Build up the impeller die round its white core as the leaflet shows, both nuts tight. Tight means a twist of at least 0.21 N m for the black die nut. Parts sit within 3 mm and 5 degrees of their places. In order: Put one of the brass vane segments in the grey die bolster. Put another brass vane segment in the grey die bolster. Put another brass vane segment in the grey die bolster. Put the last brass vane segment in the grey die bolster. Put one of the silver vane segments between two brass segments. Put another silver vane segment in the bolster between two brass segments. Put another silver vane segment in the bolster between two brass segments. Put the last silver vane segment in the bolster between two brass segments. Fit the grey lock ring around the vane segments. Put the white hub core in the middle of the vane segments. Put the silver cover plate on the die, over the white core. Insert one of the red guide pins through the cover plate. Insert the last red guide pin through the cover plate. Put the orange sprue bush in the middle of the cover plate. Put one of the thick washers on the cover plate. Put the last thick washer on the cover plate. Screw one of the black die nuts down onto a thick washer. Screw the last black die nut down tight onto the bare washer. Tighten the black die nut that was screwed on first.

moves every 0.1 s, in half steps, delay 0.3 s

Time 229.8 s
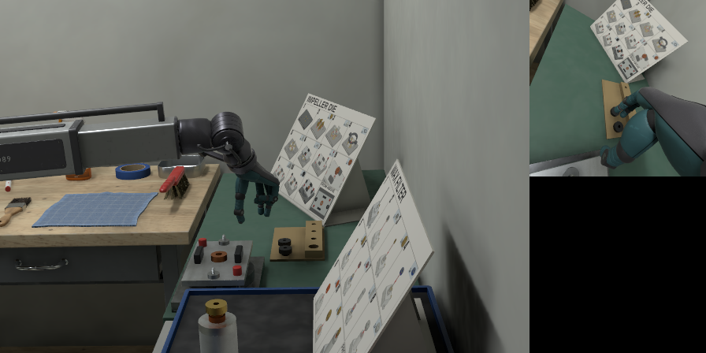C517 R493649660493600496562507578057t515511622i524583623m506583623r492531578l482532571e459599636

R533546529t500506498i500493499m500492498r500499498l501500499
R521534519501500496500t500497500i500501500m500498500r500500499l501500500
R511516509t500499500i500499500
Rt500504500i500497500m500499500
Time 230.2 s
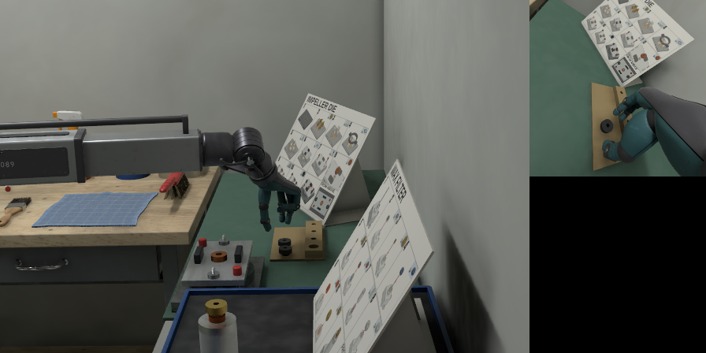C517 R504660669498600499563502578046t515517622i523579623m506578623r492531578l482532571e467609643

Rt501519496i499488499m500491497r500499496l501500498
Rt500501500i501500500m500501500r499500500l500500501
R500504500i500504500r500500501
R500518500t499491502
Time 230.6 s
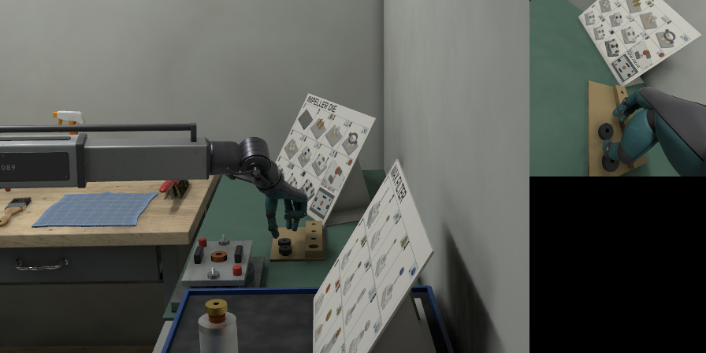C517 R506663671500600500563500578039t515520622i523574623m506574623r492531578l482532570e468611643

R500532500i500502500
R501536499501500499500
R501530501
R501518501
